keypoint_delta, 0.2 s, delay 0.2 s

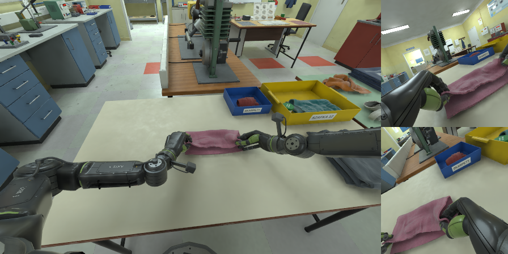R 199 483 405, -81 56 13, 37 32 87, 0, tips 16 45 122, 21 59 125, 4 57 124, -12 53 122, -28 56 109. L -9 492 404, 38 78 50, -6 56 -83, 0, tips 16 -45 122, 22 -59 126, 4 -56 125, -12 -52 122, -28 -54 109. Base. Head 10 44. Camera 529, 0 70 72, 100 0 0

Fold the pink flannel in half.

R505502494500500500500500500t501510495i500490496m500498500l500501500 L501502495499499503498499503t501487494i499511496m500503499r500500500 B500500500 E501500
